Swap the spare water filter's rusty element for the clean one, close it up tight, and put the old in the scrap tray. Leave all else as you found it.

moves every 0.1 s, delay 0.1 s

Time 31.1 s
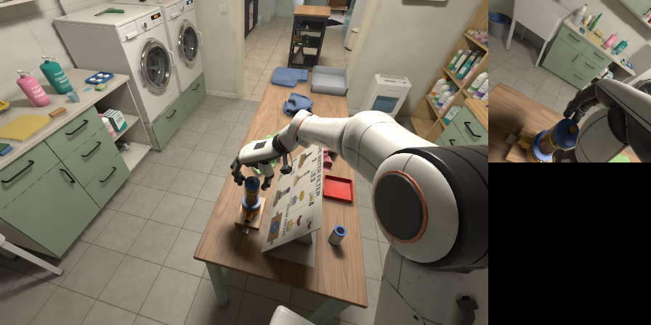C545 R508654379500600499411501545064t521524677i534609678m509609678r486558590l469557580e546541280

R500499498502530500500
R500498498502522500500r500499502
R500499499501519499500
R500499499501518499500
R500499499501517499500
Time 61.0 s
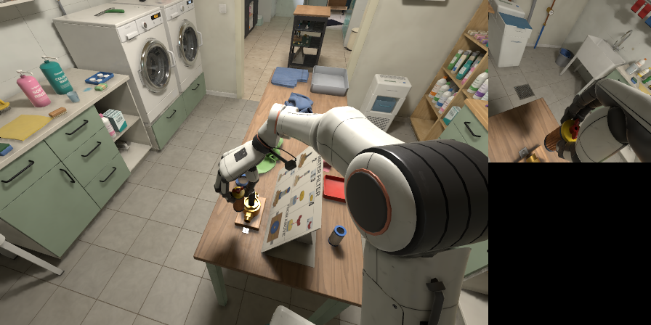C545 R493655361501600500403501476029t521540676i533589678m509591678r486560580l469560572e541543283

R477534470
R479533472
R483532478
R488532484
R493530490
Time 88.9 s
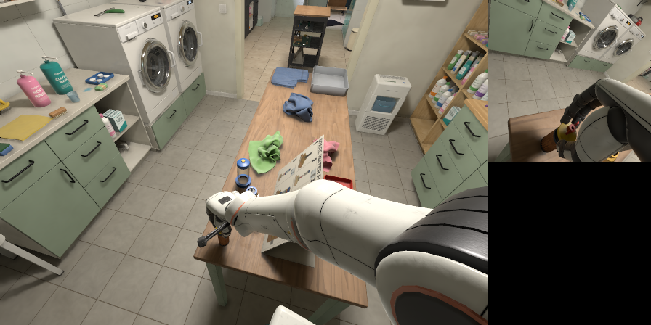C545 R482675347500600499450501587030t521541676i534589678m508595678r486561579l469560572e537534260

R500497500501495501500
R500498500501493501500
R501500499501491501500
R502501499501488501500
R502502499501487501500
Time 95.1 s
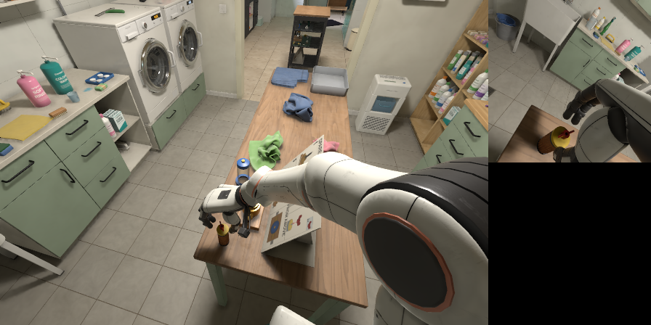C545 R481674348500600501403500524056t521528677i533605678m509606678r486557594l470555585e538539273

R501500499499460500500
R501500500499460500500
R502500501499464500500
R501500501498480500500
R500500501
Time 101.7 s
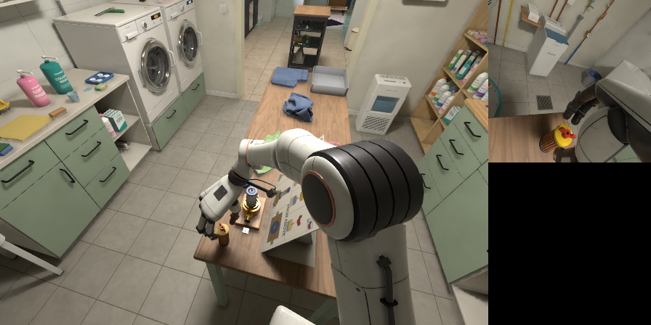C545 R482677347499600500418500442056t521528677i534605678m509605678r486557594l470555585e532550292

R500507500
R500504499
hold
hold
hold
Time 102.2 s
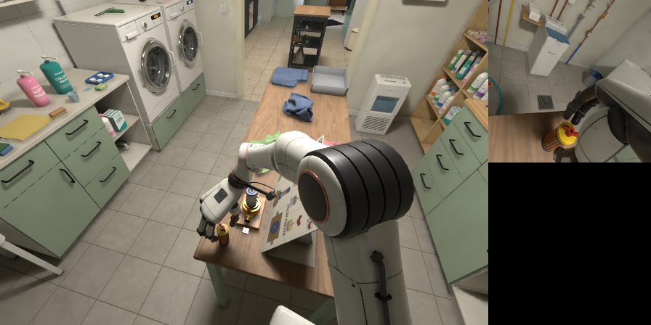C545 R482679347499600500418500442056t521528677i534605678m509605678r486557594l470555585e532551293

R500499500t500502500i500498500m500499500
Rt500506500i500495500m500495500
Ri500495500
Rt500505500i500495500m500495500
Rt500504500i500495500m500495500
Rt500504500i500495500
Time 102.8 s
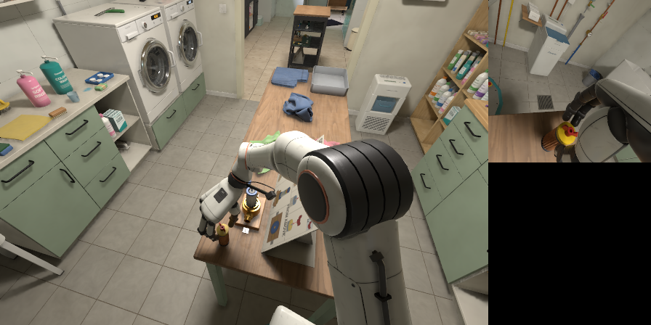C545 R482679348499600500418500442044t521534677i534599678m509599678r486557594l470555585e532551293

Rt500505500i500495500m500495500
Rt500505500i500495500m500495500
Rt500500499i500494500
Rt500504498i500498499m500499499
Rt501512497i499496498m500497498r500500497l500501497
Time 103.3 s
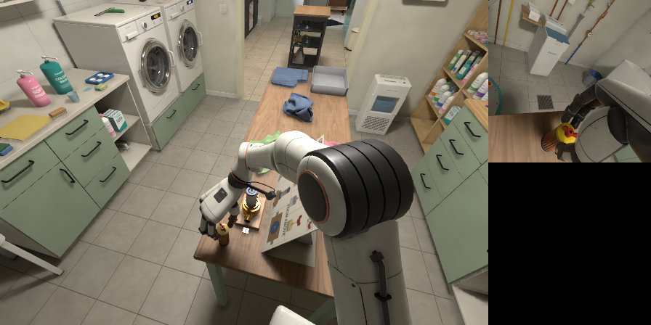C545 R482679348499600500418500442036t521536676i534592678m509594678r486557594l470555585e532551293

Rt502520496i499494498m500495498r500500496l501500496
Rt502520496i499492498m500493498r500500496l501501496
Rt501518496i499491498m500492497r500500496l501501496
Rt501516496m500490497r500500496l501501496
R500497499r500501496
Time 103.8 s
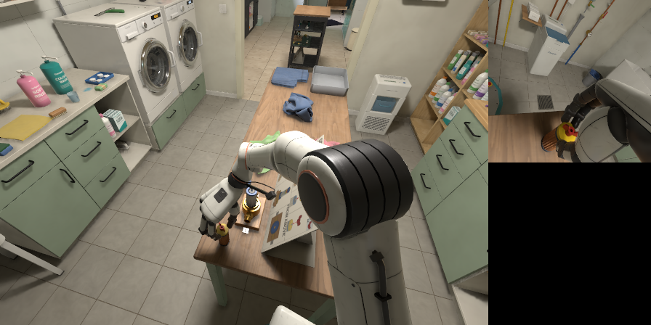C545 R482679348499600500418500442032t522540676i534593678m508595678r486557587l470557579e532551293

R500489499500502500500m500491497r500501496l500501497
R501478500500504500500r500501496l500501497
R504467502500505500500
R507461506500506500500r499501497l500501497
R511459512500508500500
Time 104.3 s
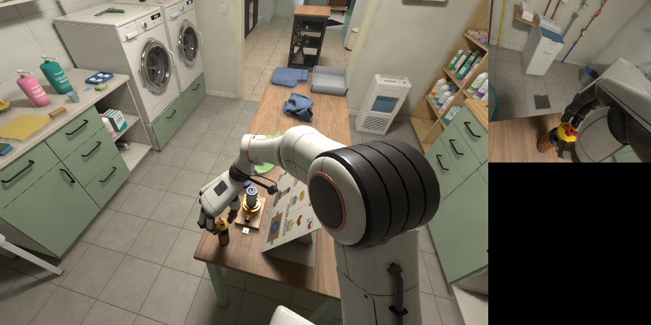C545 R483669349499600500415500447032t522540676i534593678m508595678r486558582l470558575e534548289

R516464518500508499500t500516496r499502498
R522471524499508499500
R527480529499508500500
R529489533500508500500r500502499l500501499
R529495533500507500500
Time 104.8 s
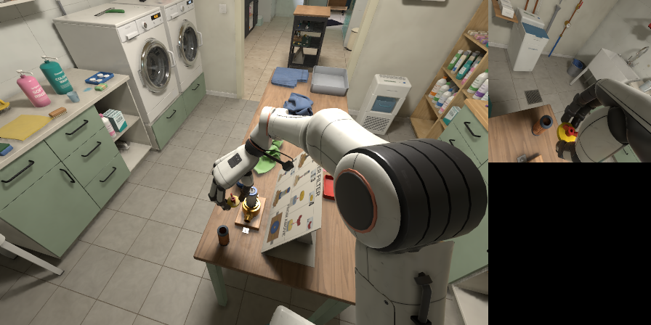C545 R494653361499600500408499461032t522540676i534593678m508595678r486560580l469559573e540545286

R529496532500507499500
R527498530500507499500
R522503525501507499500
R516509517501505500500
R509512508501504500500
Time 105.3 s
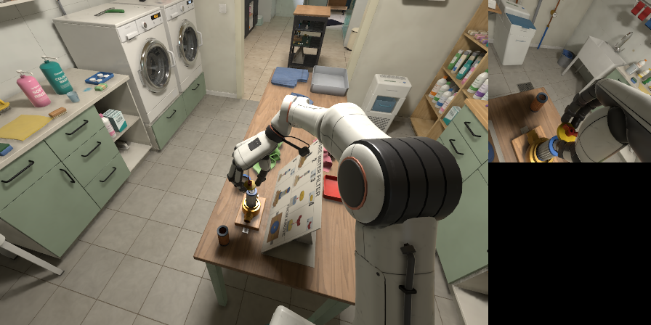C545 R508654378499600499403499474032t522540676i534593678m508595678r486561580l469560572e545552296

R503512502
R500506499501501499500
hold
R500499498
hold
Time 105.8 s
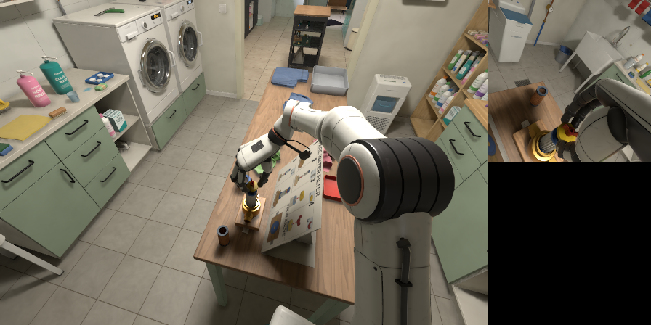C545 R509657379500600500403500476032t522540676i534593678m508595678r486561580l469560572e546553297

hold
R500499498
R500500497
R500502497
R500503498
R500503499
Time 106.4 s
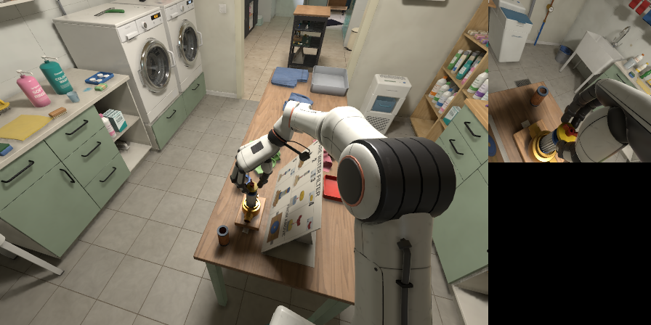C545 R509658378500600500403500476032t522540676i534593678m508595678r486561580l469560572e545552297

R501503499
R501504498
R501504498
R500503498
R500503498
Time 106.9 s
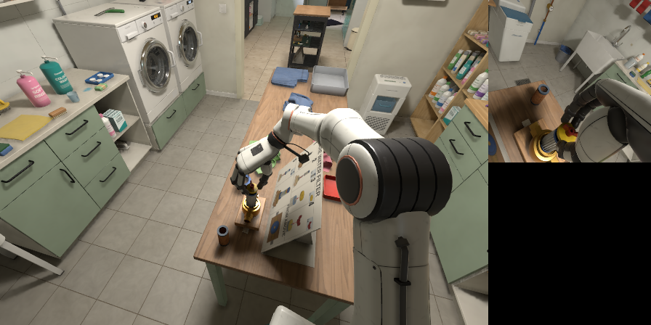C545 R509660378500600500403500476032t521540676i534593678m508595678r486561580l469560572e545553297

hold
hold
R501499498
hold
hold
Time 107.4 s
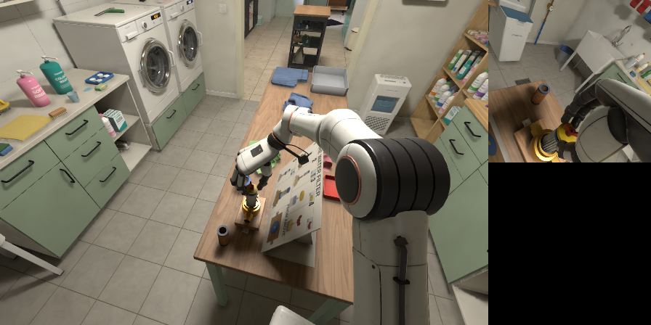C545 R509661378500600500403500476032t521540676i534593678m508595678r486561580l469560572e545553297

R501501499
R500502499t503516496m500490496
R500503499
R500502499
R501502498
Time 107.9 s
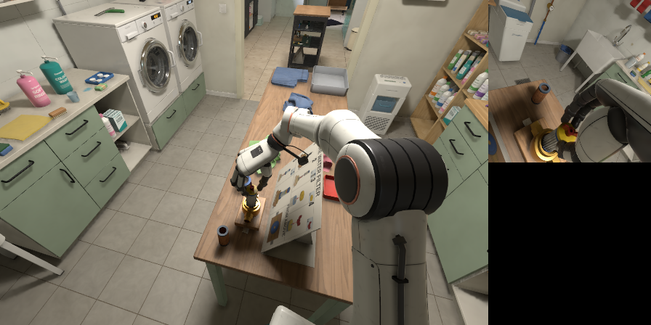C545 R509663379500600500403500476032t522540676i534593678m508594677r486561580l469560572e545554298

R501503498
R500503498
R500499499
hold
R501499498
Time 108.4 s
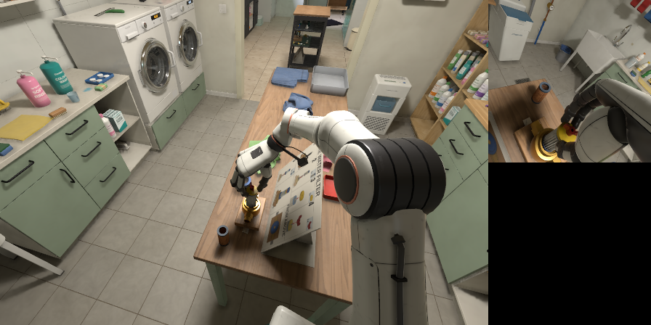C545 R509663379500600500403500476032t523539676i534592678m508594677r486561580l469560572e545554298

R501499498t500517496i498492498
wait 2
Rt500516496m500492498
R501499498500501500500t500508498i499496499m500496499
R501499498500502500500t501500500i501500500m500500499
R500499499501503500500t501499500i500501500m500501500
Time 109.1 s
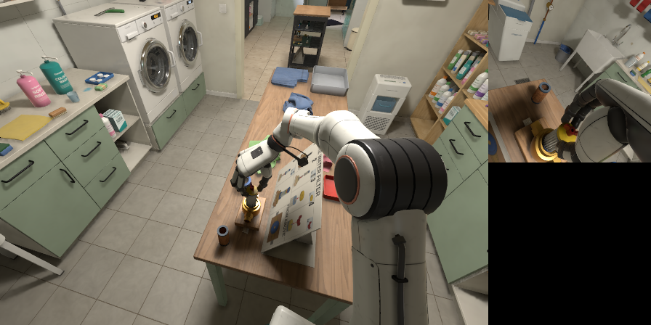C545 R509663378500600500403500478034t522539676i534593678m508595677r486561580l469560572e545554298

R500499499501503500500t501498500i500502500m500501500
R501499499500502500500t500498500i499502500m500502500
R501500498500502500500t500497500i500503500m500503500
R500499498500503500500t499492500i500510500m500510500r500500504l500499502
R500497498t499490500i500511500m500511500r500497508l501497507
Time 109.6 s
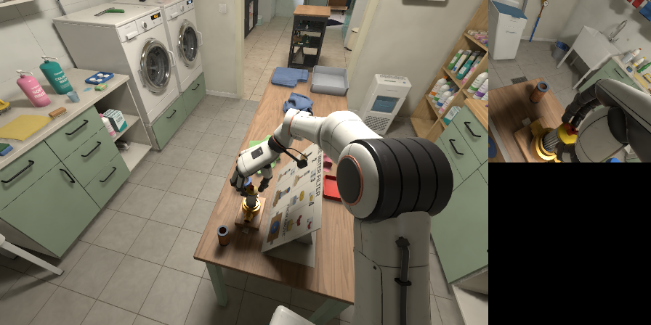C545 R509664378500600500402500483043t522534677i534598678m508600677r486561580l469560572e546553297

R500488499501497500500i500509500m500507500r500498505l502495507
R497481499501493500500r500497508l501498507
R489484497500495500500r500498506l500500504
R482493494499498500500r500498506l500501504
R487497491r500500503
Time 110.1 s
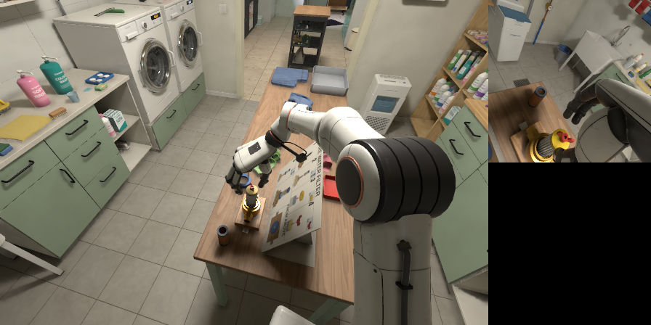C545 R505658378500600500403500477059t521526677i534607678m508607677r486557591l469556582e545552296

R496498490r500500502l501500502
R501499493l501499501
R501499496l501499501
hold
hold
R498499495
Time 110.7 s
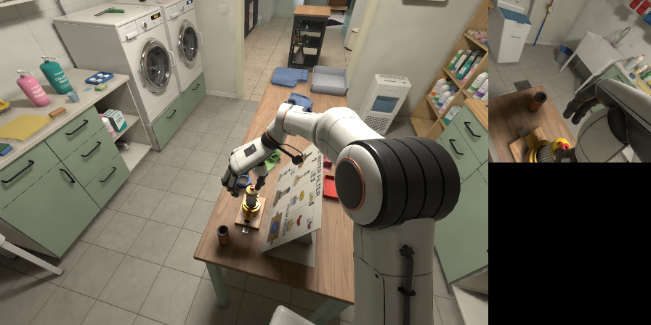C545 R503658375500600500403500477060t521526677i534607678m508607677r486557594l470555584e544550294

R496499490
R493499489
R491499492
R486499496
R483499499
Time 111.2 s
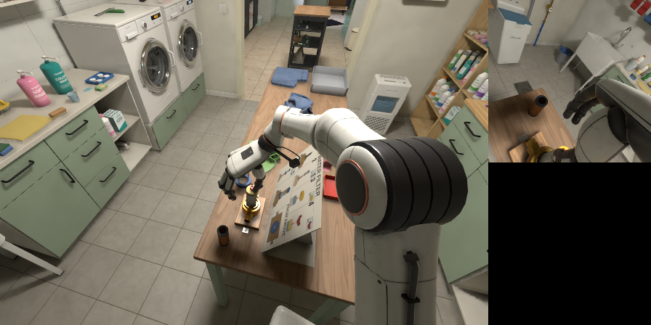C545 R500658372500600500403500477061t521525677i534607678m508607677r486557594l470555584e542549292

R483499505t500502500
R487499512
R495499516t499502500
R503499518
R511499515t498500500
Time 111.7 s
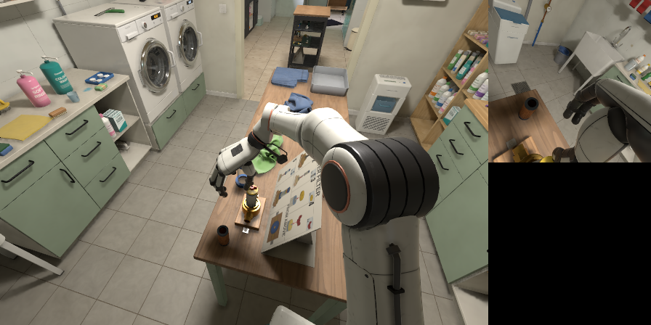C545 R493658377500600499403500477058t523527677i534607678m508607677r486557594l470555584e540553297

R516499510
R519499502t498498500
R519500494
R515500485t500497500
R509499481t501497500
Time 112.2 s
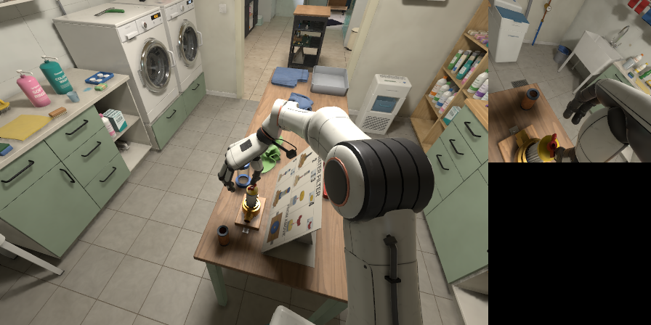C545 R502658380500600500403500477058t519527676i534607678m508607677r486557594l470555584e543553296

R500499479500500500500t502498500
R492499481t503499500
R485499487
R481499494t502502500
R482499502t501503500
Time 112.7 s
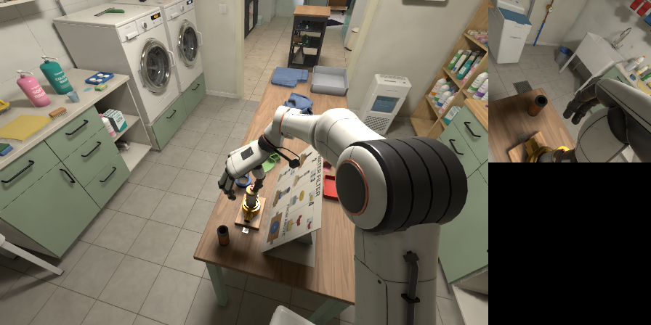C545 R498658372500600500403500477063t521523677i534607678m508607677r486557594l470555584e541549292

R485499509t501504500
R492499515
R498499518t499503500
R507499517
R514499513t497500500
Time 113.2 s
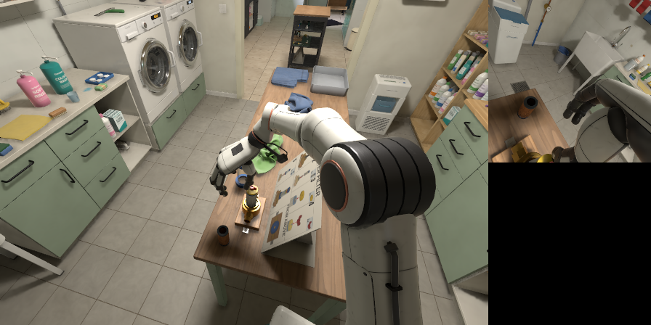C545 R493658379500600500403500477058t524528677i534607678m508607677r486557594l470555584e540554298

R519499505t497498500
R520499498
R517500489t499496500
R512500483
R503499480t502497500
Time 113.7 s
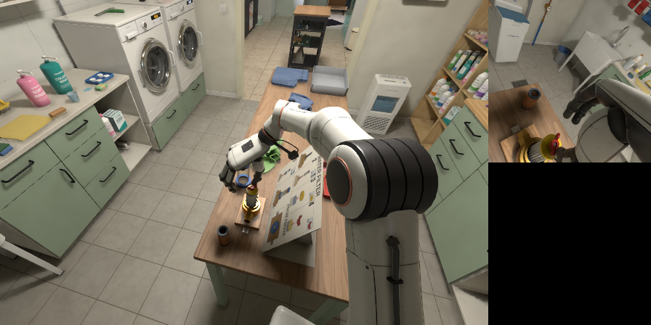C545 R502658378499600500403499476059t519527676i534607678m508607677r486557594l470555584e543552296

R495499480
R488499483t503500500
R483499490t503501500
R482498499t502502500
R483499506t501503500
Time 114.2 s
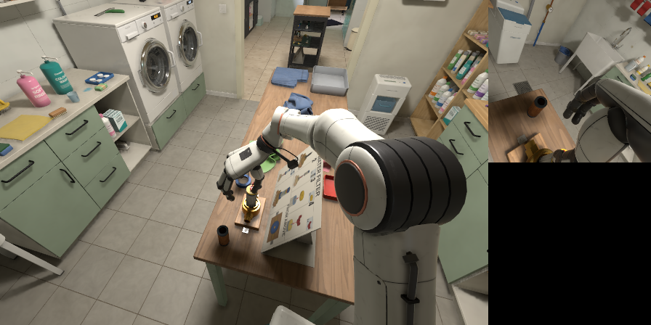C545 R497658372500600500403500477063t522523677i534607678m508607677r486557594l470555584e541549292

R489499513
R495499517t499503500
R503499518t498502500
R511499515t497501500
R517499508
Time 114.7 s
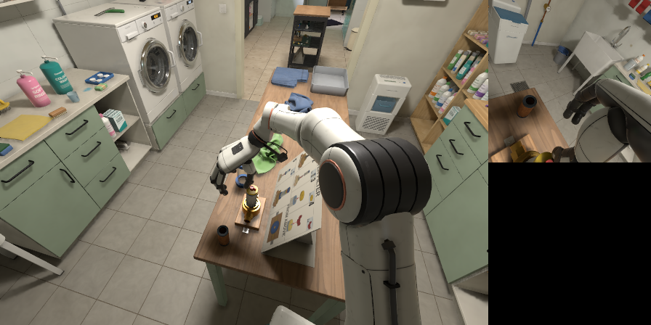C545 R494658380500600500403500477058t523528677i534607678m508607677r486557594l470555584e540554298

R520499501t498498500
R519500493t499497500
R514500486t500496500
R507499481
R499499479
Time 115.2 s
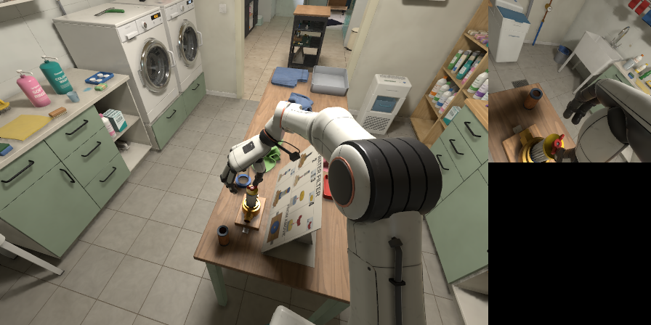C545 R502658378499600500403499476059t519527676i534607678m508607677r486557594l470555584e543553296

R491499482t502499501
R485499487t503501501
R482499495t503502500
R482499502t502504500
R486499510
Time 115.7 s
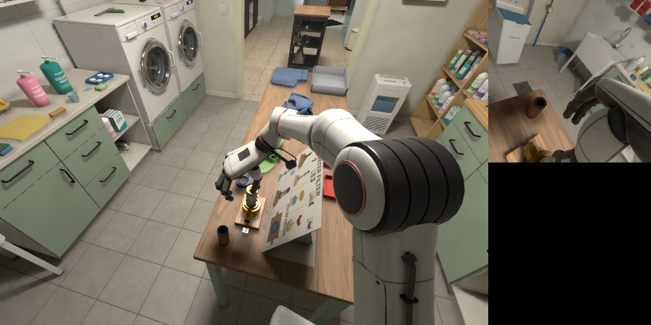C545 R496658372500600500403500477062t522523677i534607678m508607677r486557594l470555584e541549293

R491499516t499503500
R500499518t499503499
R508499516t498501499
R515499512t497500499
R519499505t497497500
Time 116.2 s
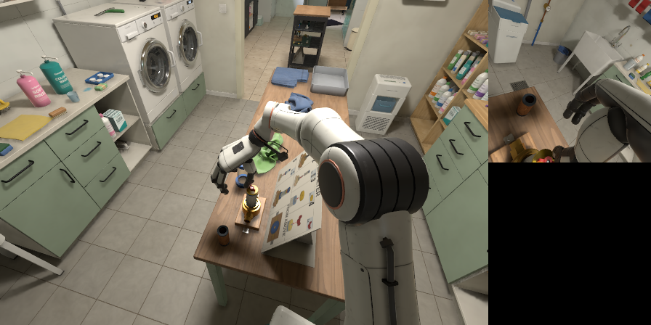C545 R495658380500600500403500477056t523529676i534607678m508607677r486557594l470555584e541555299

R520499496
R517500488t499496501
R510500483t500496501
R504499481t502497501
R501499486
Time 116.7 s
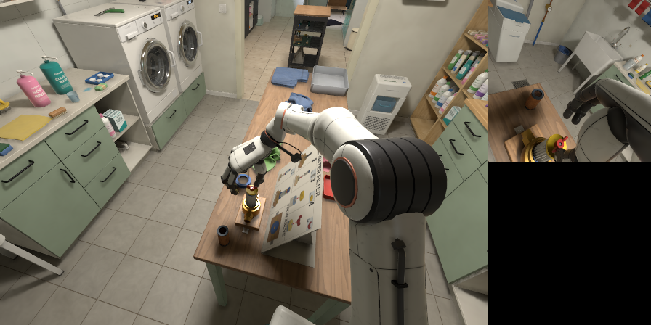C545 R503659377499600500403499477060t519525677i534607678m508607677r486557594l470555584e543552296

R500499494t503500500
hold
Rt503502499
R500499498
R499499496t502503500
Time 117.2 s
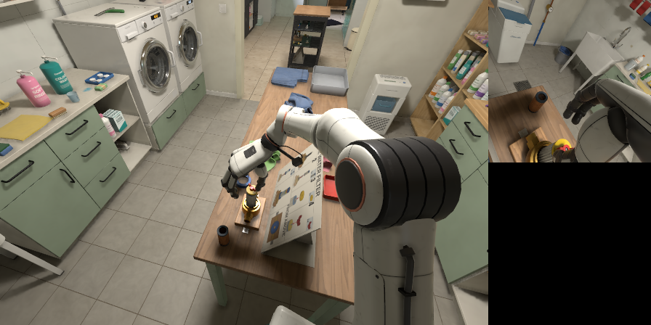C545 R503659374500600500403500476062t521523677i534607678m508607677r486557594l470555584e543550294

R498498495
R497498494t501503500
R497499494t501504500
R497499495
R497499496
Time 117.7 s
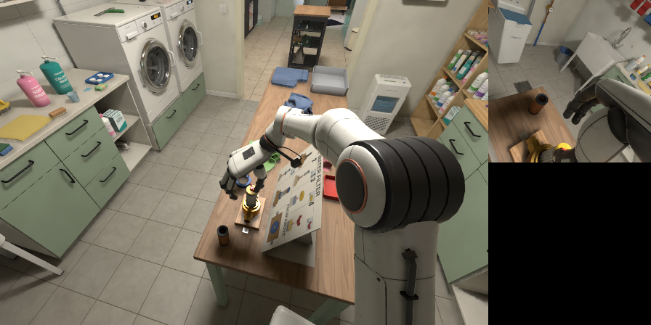C545 R502659372500600500403500476061t521524677i534607678m508607677r486557594l470555584e543549292

R496499496
R495499496t501504499
R495499496
R495499496t501505499
R495498497
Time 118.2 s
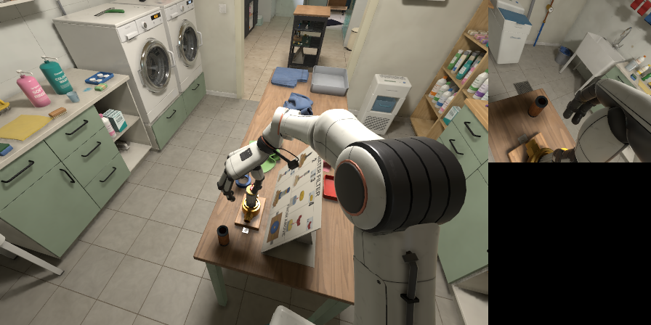C545 R500659371500600500403500477061t522524677i534607678m508607677r486557594l470555584e542549292

R494498499t500506500
R494498500
R494499500t498507500
R495499500
R495499501t497508499
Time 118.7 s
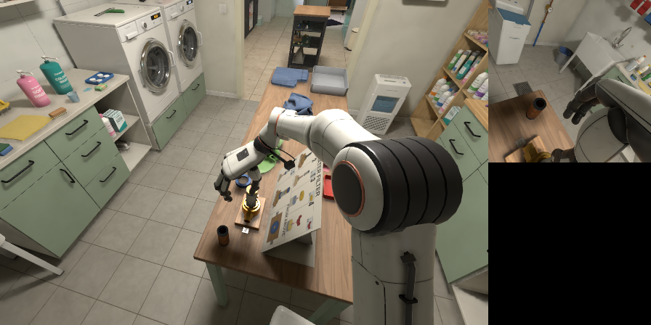C545 R497659371500600500403500477061t524524677i534607678m508607677r486557594l470555584e541549292

R495498502t495507499
R501499499500500500500
R503499497t493501499
R502499499501499500500t494499499
R501499500t495497500
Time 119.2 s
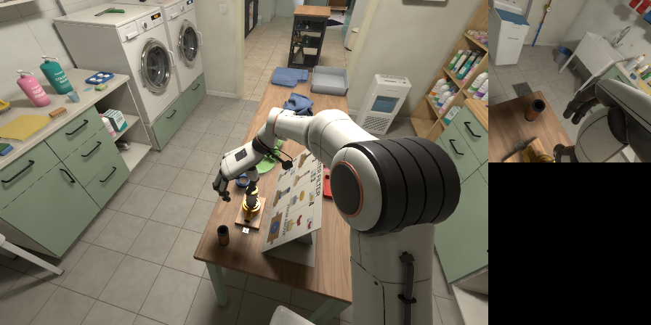C545 R496659371500600499403500478054t523532676i534607678m508607677r486557594l470555584e541549292

Rt495497500
Rt494496500
R502498501t494494500i500501500m501502500
R505496501t494489500i500504500m501504500
R509492503t494487500
R509483503501501500500t494486501m500503501
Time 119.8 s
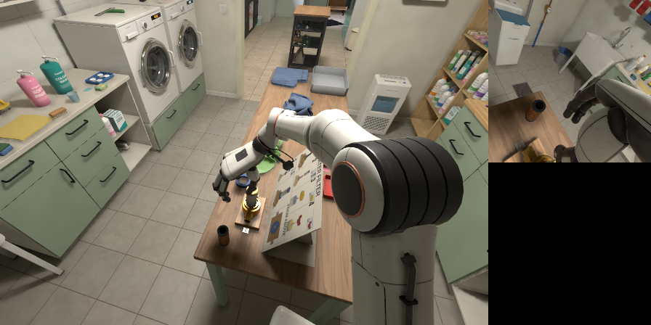C545 R497658371500600499403500477059t522530676i534610678m509610677r486557594l470555584e542548291

R507476505501503500500t494485501
R503480516500505500500t500495500
R501490532500507500500t504503500
R502499545500508500500t504505500
R503505548500509500500t503505500
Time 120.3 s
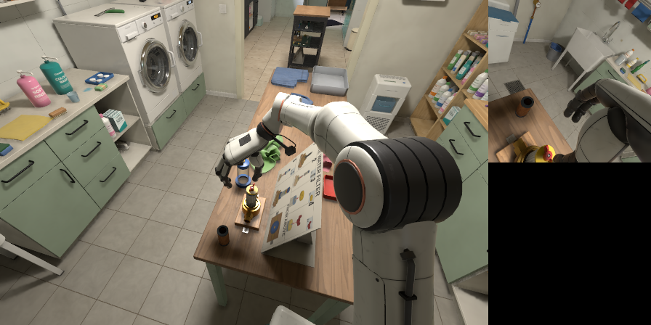C545 R499650384500600499401500488071t520519677i534611678m509612678r486557594l470555584e542552296

R504507549501509500500
R503507549502509500500
R502507545502508500500
R502506541502508500500
R502506535503507500500
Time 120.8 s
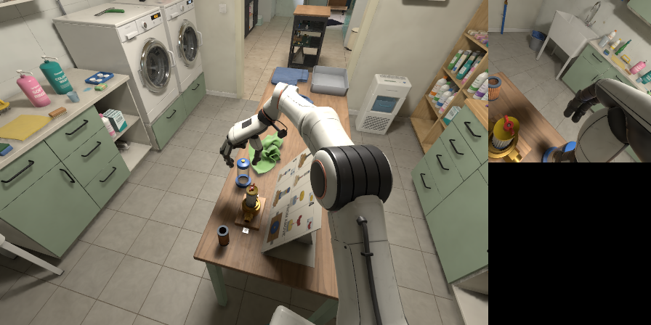C545 R500655409500600498400500504068t521522676i534611678m509612678r486557594l470555584e542571313

R502507529503505501500
R502509521502504501500
R502510513502504500500
R501506506
hold
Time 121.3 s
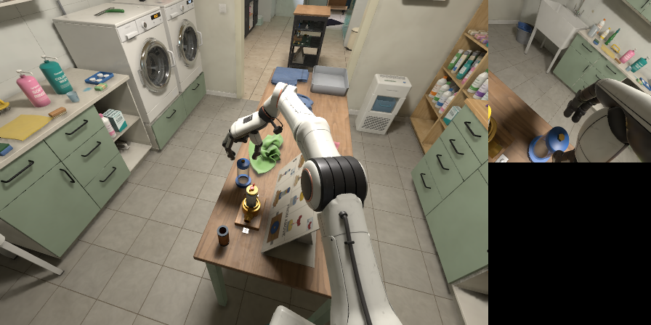C545 R501659420500600499401500511068t521522676i534611678m509612678r486557594l470555584e543582319

hold
hold
R501508500
R501516500
R500521500
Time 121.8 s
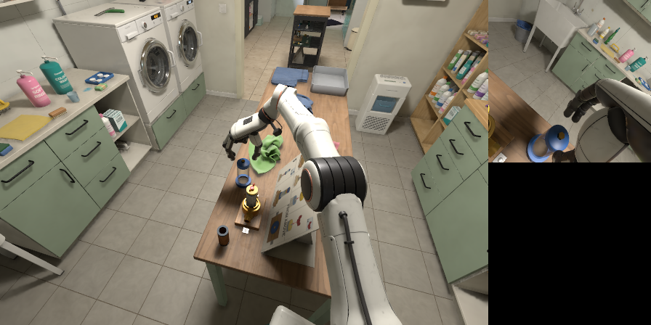C545 R501663420500600500401500511068t521522676i534611678m509612678r486557594l470555584e543583319

R500519499
R500516499
R501512498
R501506498
hold
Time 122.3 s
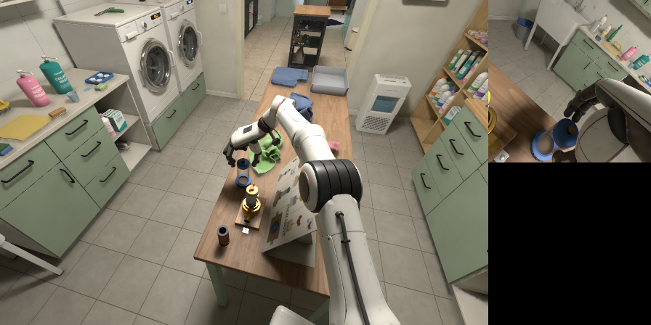C545 R501671420500600500401500511068t521522676i534611678m509612678r486557594l470555584e543585320

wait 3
Rt500505500i500495500m500494499
hold
Ri500495500
Rt500504500i500495500m500496500
Ri500495500m500496500
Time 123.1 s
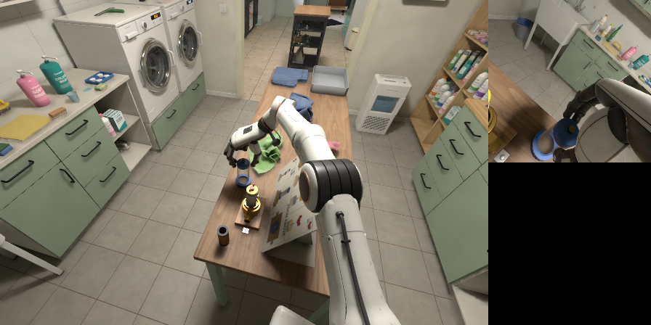C545 R501671420500600500401500511058t521526676i534605678m509606677r486557594l470555584e543585320

Rt500504500i500495500m500496500
Rt500504500i500499500m500496500
Rt500504500i500501500m500496500
Rt500499500i500499500m500501500
Rt501511498i499493499m500495499r500500498l500500499
Rt502523495i499487498m499490497r500500496l501500496
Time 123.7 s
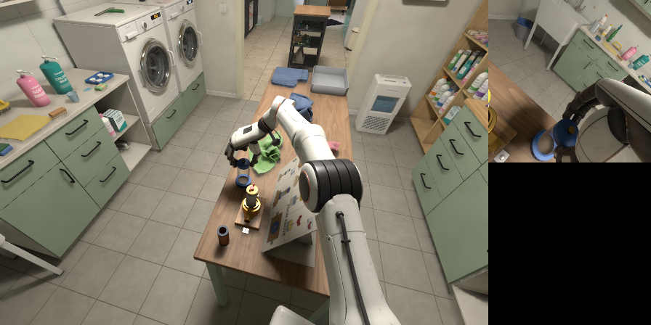C545 R501671420500600500401500511050t521530677i534602678m509602678r486557594l470555584e543585320

Rt503532491i498484496m499485495r500500496
R500493499t502530492r500500496l501501496
R500484499t502531492i498482496m500484495r500500496l501501496
R500472498r500500496
R501463497i498483496r500501496l500501497
